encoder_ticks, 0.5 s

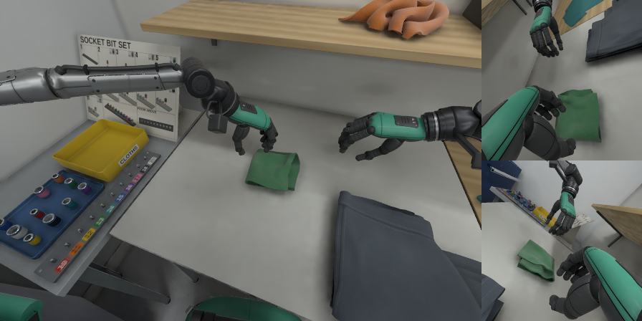R joints 52 65 -48 93 128 -61 -73, 504 -212 925, 10 39 -92, 18 90 40, 34, tips 14 22 124, 21 71 126, 4 71 125, -12 72 122, -27 74 109. L joints 103 45 -101 108 96 -45 -10, 481 32 930, 2 0 -100, -35 94 -1, 47, tips 15 -16 124, 21 -78 125, 4 -78 125, -13 -79 122, -28 -80 110. Torso joints 238. Base. Head 8 42. Camera 139 12 1285, 64 10 -76, 14 -99 -2
2642,2788,1505,3107,3506,1350,1221,34,14,22,124,21,71,126,4,71,125,-12,72,122,-27,74,109,3214,2563,901,3272,3142,1540,1931,47,15,-16,124,21,-78,125,4,-78,125,-13,-79,122,-28,-80,110,238,0,0,2048,2140,2526

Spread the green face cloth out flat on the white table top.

2639,2793,1509,3104,3511,1344,1215,34,15,22,124,21,71,126,4,71,125,-12,71,121,-27,73,109,3141,2402,919,3136,3202,1527,1710,50,15,-14,124,21,-80,125,4,-80,125,-13,-81,122,-28,-83,110,240,0,0,2048,2138,2526
